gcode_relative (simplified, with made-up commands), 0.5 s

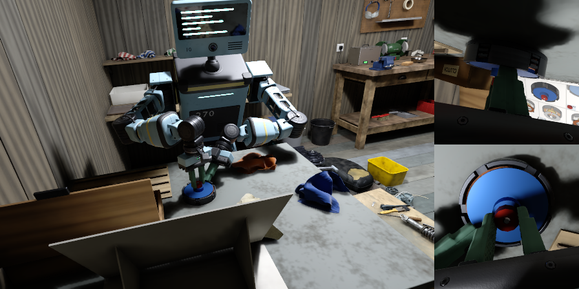R 578 -163 56, 1 0 -100, 51 -86 0, 27. L 536 -123 40, 59 -59 -55, 70 71 -1, 0. Base. Camera 1360 -221 558, -90 16 -42, 20 98 -7

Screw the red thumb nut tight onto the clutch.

T1 G91 G1 X0.0 Y0.1 Z0.0 A-0.1 B0.3 C-42.8 S21.2
